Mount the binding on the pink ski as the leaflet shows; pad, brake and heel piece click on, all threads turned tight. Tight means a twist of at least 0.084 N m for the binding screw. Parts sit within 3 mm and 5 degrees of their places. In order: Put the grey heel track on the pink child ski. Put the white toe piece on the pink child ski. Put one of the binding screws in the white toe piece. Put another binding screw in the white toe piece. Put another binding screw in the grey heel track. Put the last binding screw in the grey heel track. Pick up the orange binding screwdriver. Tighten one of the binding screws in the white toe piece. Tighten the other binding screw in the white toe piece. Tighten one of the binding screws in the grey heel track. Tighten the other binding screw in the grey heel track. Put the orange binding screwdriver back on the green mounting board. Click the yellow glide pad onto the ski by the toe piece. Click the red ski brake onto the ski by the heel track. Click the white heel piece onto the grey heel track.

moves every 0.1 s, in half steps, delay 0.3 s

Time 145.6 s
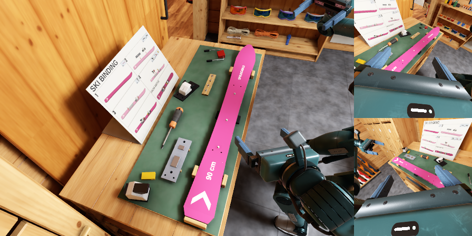C551 R605598426417538458456504590110e668640488 L545618327482540590598506517110e606645252

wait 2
L493500501500498504500
L483500503500496509500
L473500505499496515500
L463500506499494520500e490504506
L452500507498490526500e487506509
L444500506497488534500e486508511
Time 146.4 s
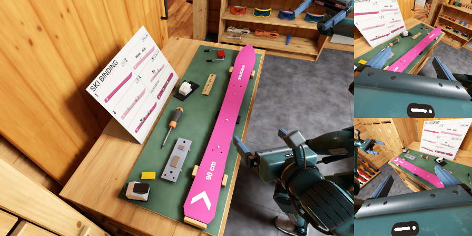C551 R605598426417538458456504590110e668640488 L544618327479539590598509519110e606645252

L437496506493488541500e487508509
L429492507492486547500e483506512
L425490507488484552500e483506512
L421484506484482559500e479508514
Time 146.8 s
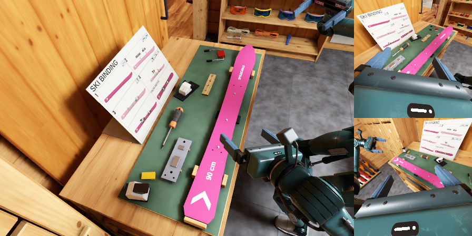C551 R605598426417538458456504590110e668640488 L534618329467536587593528524110e603646253

L423476507481482566500e477506515
L424468509474482574500e476506517
L429460512470482579500e473504518
L439450515465482585500e472502520
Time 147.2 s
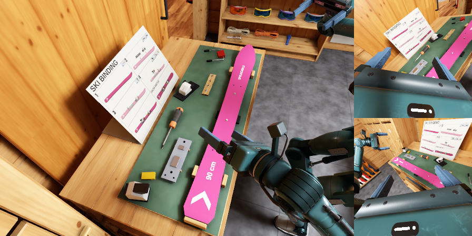C551 R605598426417538458456504590110e668640488 L518615331445526580572563529110e599647256

L452442521460482590500e472502520
L468432529455480596500e469498522
L485426539451480603500e470498521
L504424551448482606500
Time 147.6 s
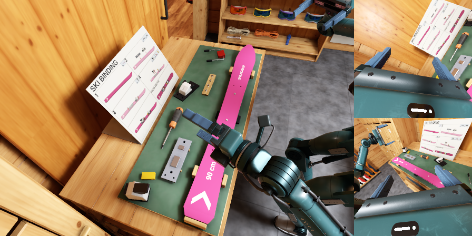C551 R605598426417538458456504590110e668640488 L503607333427504568520597516110e593648259

L524428563445480611500
L544436573446480614500
L560450586443480619500
L571468591444480622500
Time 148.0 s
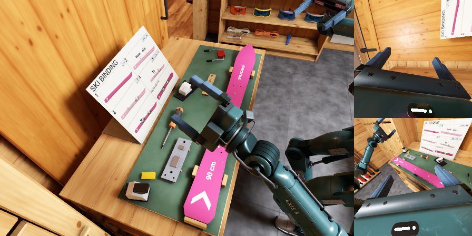C551 R605598426417538458456504590110e668640488 L499592342428471563448583479110e586646264

L575490595445480625500
L574512595449480625500e466478528
L571530591453482622500e468478529
L566544584460484616500e470478530
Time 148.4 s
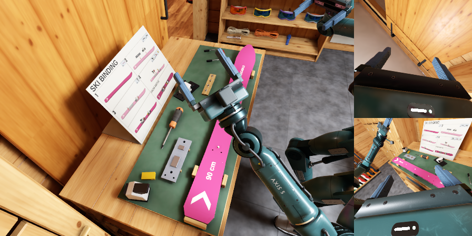C551 R605598426417538458456504590110e668640488 L511580360457445572414500449110e579644270

L561560579463490616500e470474530
L555572570466496613500e471470528
L549582560467502611500e473470527
L540590549469508607500e477468524
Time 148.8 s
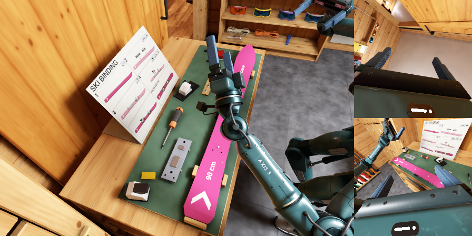C551 R605598426417538458456504590110e668640488 L526586379496452588462419454110e572640276

L531594536472514602500e477462524
L522598522472518598500e480464522
L512598508473522591500e483468521
L503592495473526582500e483464521
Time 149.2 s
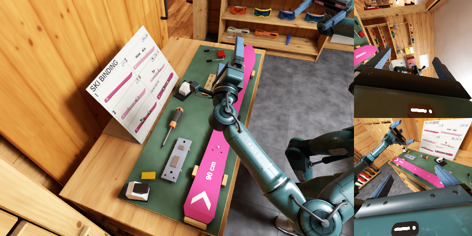C551 R605598426417538458456504590110e668640488 L537603392526484595538411475110e566634282

L495584484473528573500e488466514
L487576476473530565500e490470515
L483566471474530556500e489468517
L478556467476528548500e491468513
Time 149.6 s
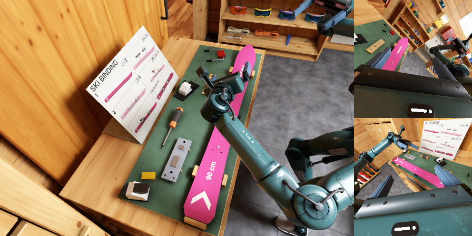C551 R605598426417538458456504590110e668640488 L540624395538526589584450478110e562627286

L479546465478524540500e496476507
L481536466481522533500e497482505
L482528469482518527500e497484505
L484522474485514522500e498488504
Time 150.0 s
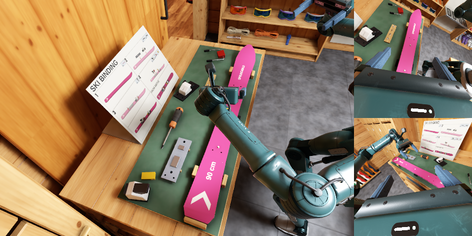C551 R605598426417538458456504590110e668640488 L536639388538558572592484465110e560620289

L487514482490512515500e499488502
L493510488494508508500e496490503
L496504496496502503500
hold
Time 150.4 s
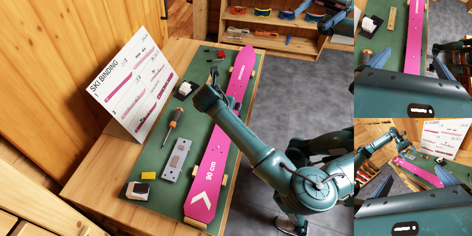C551 R605598426417538458456504590110e668640488 L532646382533574559588498453110e560617290

hold
hold
B502502501
B505507504
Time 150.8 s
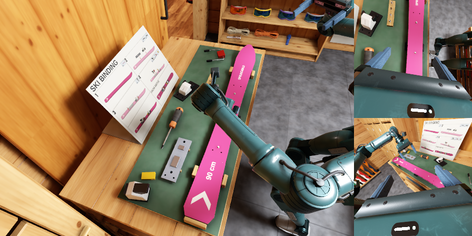C551 R605598426417538458456504590110e668640488 L531647380532577555587500450110e559615291

B511513508
B516520511
L498502499500500500500 B520526514
B524530517
B526533519
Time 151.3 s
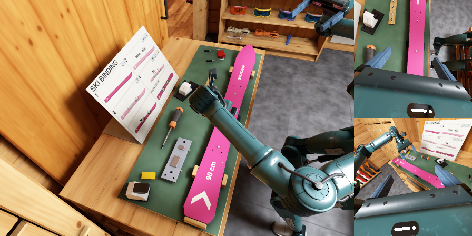C551 R601598424418537457455504589110e663640487 L528647377531577556587500451110e557615288

L498500499 B527535519
B527535519
B527534519
B524531517
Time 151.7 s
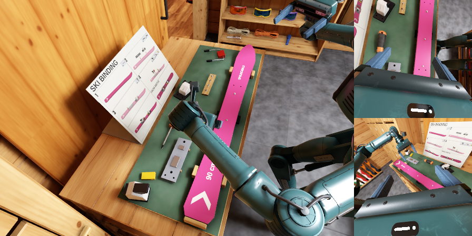C551 R583598414420537453451504587110e642640480 L512647364528577557590500456110e546615277

B522527515
B517522512
B512516509
B507509506
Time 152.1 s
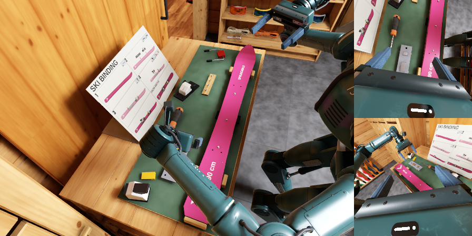C551 R563598402423538449446504584110e618640471 L495647348525577559592500461110e534615262

hold
hold
hold
hold
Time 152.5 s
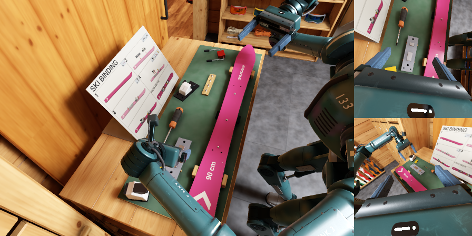C551 R553598395424538447444504583110e607640466 L487647339524577559593500463110e528615255

hold
hold
hold
L502514505500500500468
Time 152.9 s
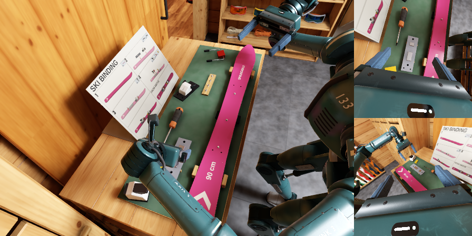C551 R553598395424538446444504583110e607640466 L487647339523577559593500463110e528615255

L504532511
L507556521
L509572527500502500500
L511582528
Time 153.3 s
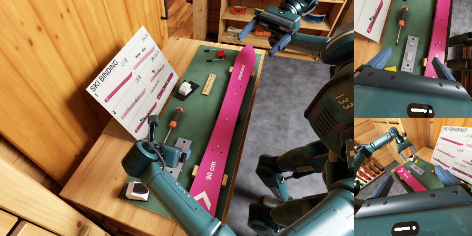C551 R553598395424538446444504583110e607640466 L487649340523577559593500463103e528616255

L510578525
L507562517499500502500
L503540508
L499520502
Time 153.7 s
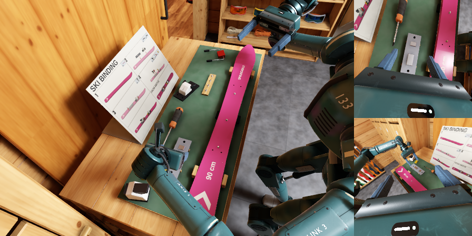C551 R553598395424538446444504583110e607640466 L489665345524577559593500462078e527621257

hold
L500500500
hold
L500502500
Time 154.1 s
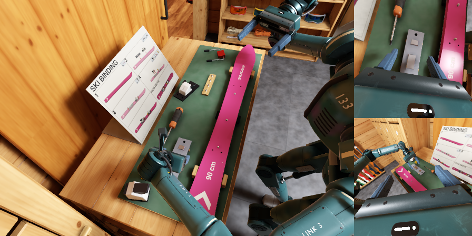C551 R553598395424538446444504583110e607640466 L490672347524577559593500462078e527625259

L503514504498500499500
L505528507
L506534510
L505532509500502500500
L502520505
hold
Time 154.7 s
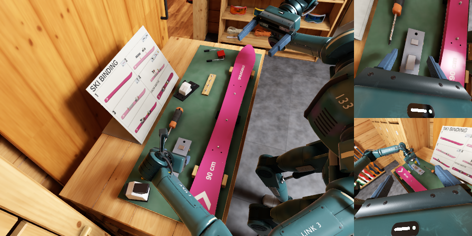C551 R553598395424538446444504583110e607640466 L490675348524578558593500462078e527626259

hold
hold
L500500500500500500460
L500500500500500500460
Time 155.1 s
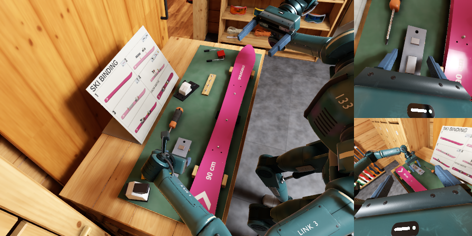C551 R553598395424538446444504583110e607640466 L491679349524578558592500462078e526628261

L500500500500500500460
L500500500500500500460
L500500500500500500460
L500500500500500500490
L500500500500500500490
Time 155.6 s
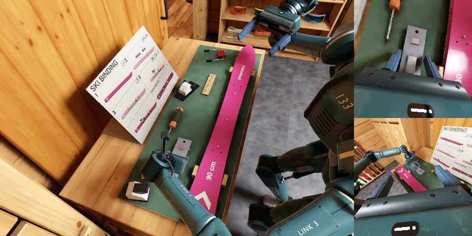C551 R553598395424538446444504583110e607640466 L491679349524578558592500462055e526628261

L500500500500500500490
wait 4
L500486500
L505470503
L525460512e499478493
L548464524e501476489
L566472533
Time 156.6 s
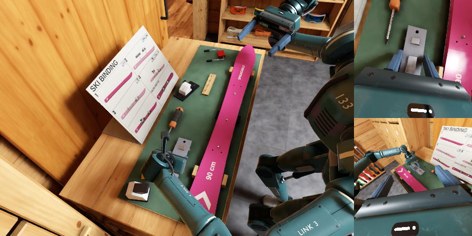C551 R553598395424538446444504583110e607640466 L491679349524578558592500461053e526628260

L577480538
L584484542
L587488541
L585490540
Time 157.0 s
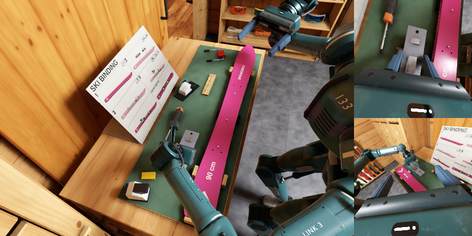C551 R553598395424538446444504583110e606640466 L500671354524578558592500462053e527624258

L584490542
L581492540
L573498534
L549508522
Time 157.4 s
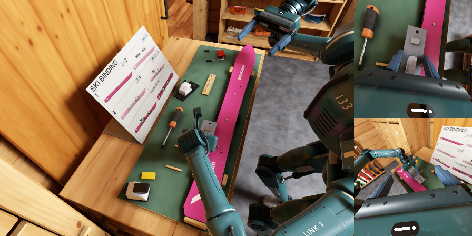C551 R553598395424538446444504583110e606640466 L519669362524578558592500462053e526622258

L523516512
L507514504
L502506501
hold
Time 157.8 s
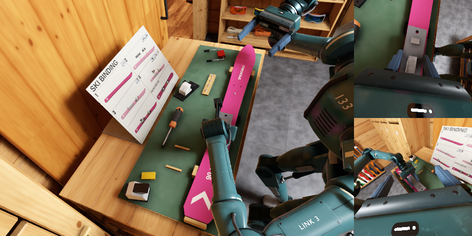C551 R553598395424538446444504583110e606640466 L533668370524578558592500462053e524622263

hold
L500510500
L501520498
L499524497
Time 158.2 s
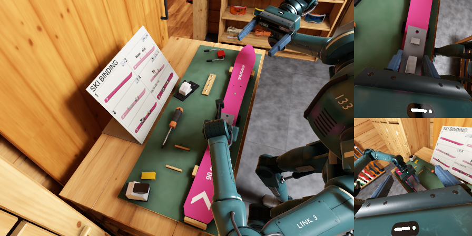C551 R553598395424538446444504583110e606640466 L535670370524578558592500462053e524623263

L498518499
L500510500
hold
hold
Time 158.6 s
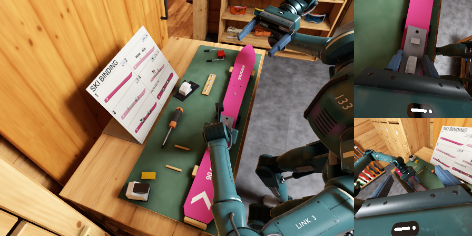C551 R553598395424538446444504583110e606640466 L534674370524578558592500462053e525624263

L500504500500500500519
hold
hold
hold
hold
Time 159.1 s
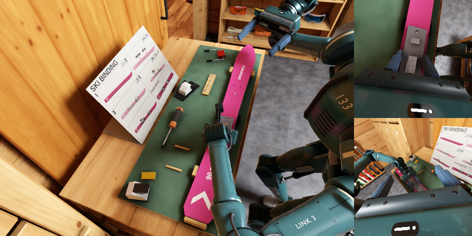C551 R553598395424538446444504583110e606640466 L534675370524578558592500462058e525625263

hold
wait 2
R490510506496510496460 L495486493
R479518514491522491460 L487472480
R473524518487528489460 L473462460e515474461
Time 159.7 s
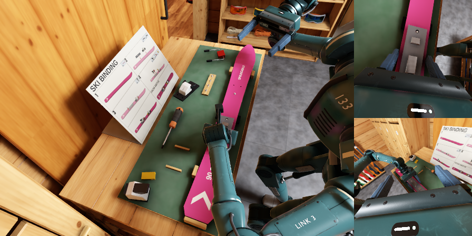C551 R553598395424538446444504583110e606640466 L534675370524578558592500462072e525625263

R472528520487530487468 L459462439
R471530522487532487500 L446462424499502502500
R471530522487534487500 L443464421
R471530522485534486500 L442466420498502499500
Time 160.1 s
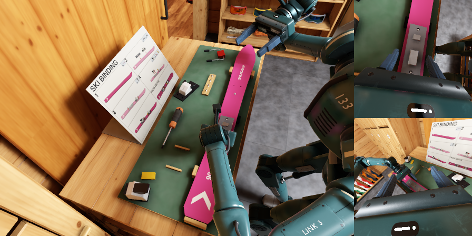C551 R548602398419539456458514590085e607640466 L530669364524578558592500462072e526622259

R471530522485532486500 L441466417498502499500
R471530522487532487500 L439464416
R471530522487534487500 L441464417
R474530521487534487500 L441466417497502501500
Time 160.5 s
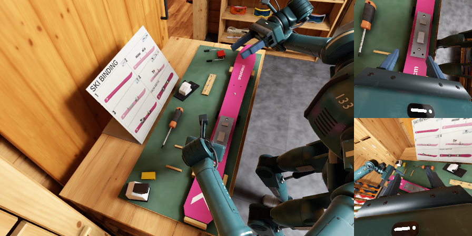C551 R542609403415544472483527595067e606641466 L518661346525578557592500461072e533619247

R474530521487532487500 L439466416
R474530521487532487500 L442468420
R474532521485532486500e482492491 L446470424e504486496
R474532521485532486500e487482498 L458476441498502499500
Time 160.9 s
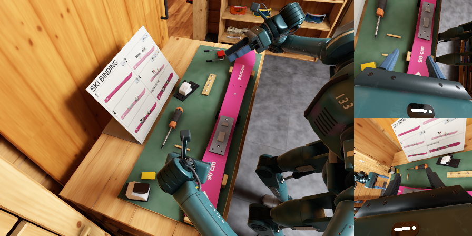C551 R536615407415551489510537592067e603641463 L505654328525579556591500460072e539617240

R473530522487534487500e489476504 L471482459
R476530522487534487500e490468506 L485492481
R477532520487532487500e492464507
R477530520487532487500e492464507
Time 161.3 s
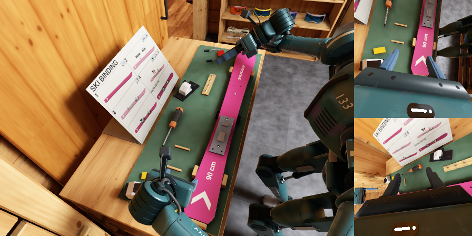C551 R530622412419559503536545582067e599640462 L495648314526579556591499459072e540615239

R477530520485532486500e491462505
R477530520485532486500e486470497
R477532520487532487500e483476494
R476532517487532487500e483478494
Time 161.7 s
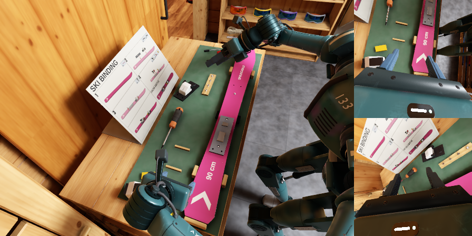C551 R525629416428568515559548565067e597633463 L493647312526579555591499459072e540615239

R478530518487532487500e482478491
R478530518487532487500e479480488
R478530518487532487500e481488488
R479532516485532486500e478486485
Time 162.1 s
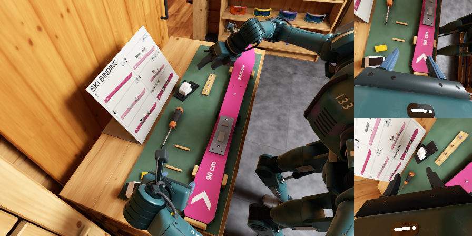C551 R520636420441577523577547543067e593627462 L493647312526579555591499459072e540615239

R479532516485532486500e480488486
R479530516486532488500e479496483
R479530516486532488500e479492483
R478530513487532487500e479484483
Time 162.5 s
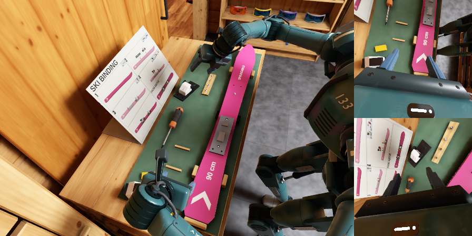C551 R515642424456585527590541518067e589623459 L493647312526579555591499459072e540615239

R477528515487532487500
R477528515487532487500
R479530516487532487500 L500500500
R479530514486532488500
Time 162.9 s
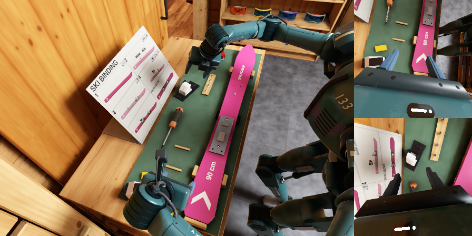C551 R510649427471592527594532491067e585621455 L493647312526579555591499459072e540615239

R478530513486534488500
R478530513487532487500
R479530512487532487500
R479530512487532487500
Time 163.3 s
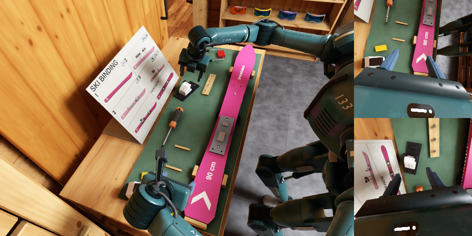C551 R505655431487597521591520465067e579622449 L493647312526579555591499459072e540615239

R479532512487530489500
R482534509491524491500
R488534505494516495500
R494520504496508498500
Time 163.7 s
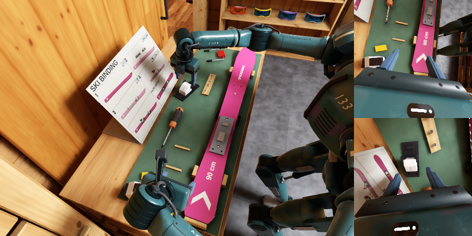C551 R500662433502599512582505442067e573622441 L493647312526579555591499459072e540615239

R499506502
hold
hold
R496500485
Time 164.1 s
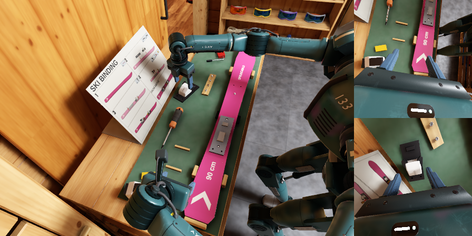C551 R498668434507600507575499434067e569622434 L493647312526579555591499459072e540615239

R494498472501502498500
R493498465
R492498467500502500500
R495498479
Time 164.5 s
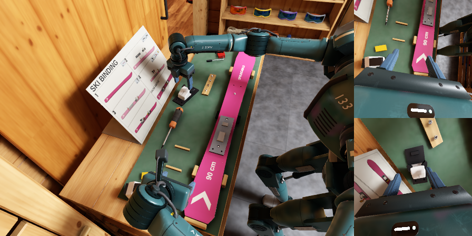C551 R498668432507600507575500434067e569622434 L493647312526579555591499459072e540615239

R499498493
hold
hold
R500516500
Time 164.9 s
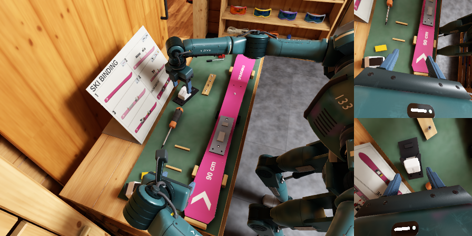C551 R496667427507599507574499433067e567622430 L493647312526579555591499459072e540615239

R502532501
R503542504
R501544503
R502540501
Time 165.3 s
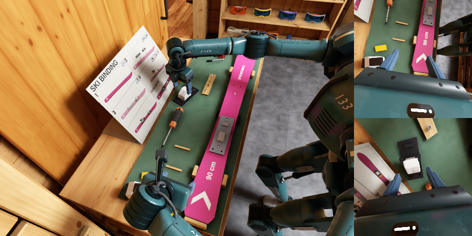C551 R497669426507599507574499433067e567622430 L493647312526579555591499459072e540615239

R502534501
R502520501
hold
hold
